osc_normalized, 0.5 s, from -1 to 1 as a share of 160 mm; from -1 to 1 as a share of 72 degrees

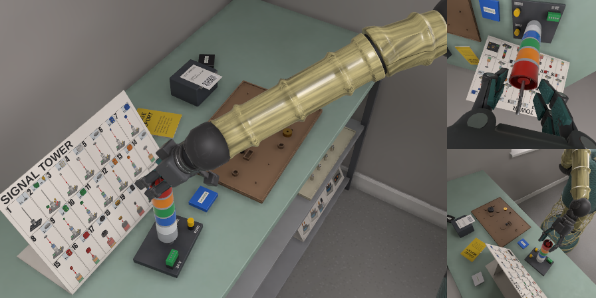R 812 249 268, 62 1 -79, -1 100 0, 61. Base. Camera 307 757 1122, 37 -57 -74, -84 -54 0

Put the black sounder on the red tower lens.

[-0.288, -0.015, 0.135, 0.000, 0.000, 0.000, -0.09, 0.000, 0.000, 0.000]
